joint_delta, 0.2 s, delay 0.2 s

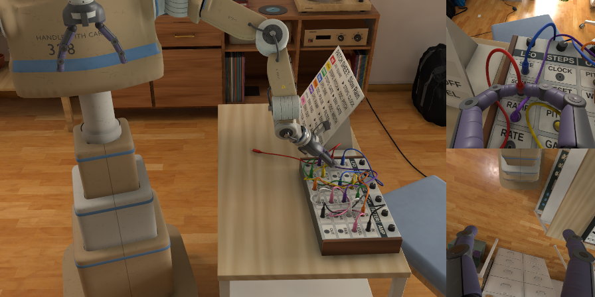R joints 142 -12 -95 79 -84 52 92, 284 10 1239, 0 0 -100, 0 100 0, 126, tips 0 -74 146, 0 74 147. L joints 63 56 -118 67 -52 -41 -69, 291 687 806, 1 72 -69, 100 -2 0, 5, tips 0 11 130, 0 -11 131. Torso joints 579. Base. Camera 1421 9 1732, -79 22 -57, 28 96 -2

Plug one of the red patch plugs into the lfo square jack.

R502497497494500503496500 L480479496465521514491495t500480485i500530476 B500500500
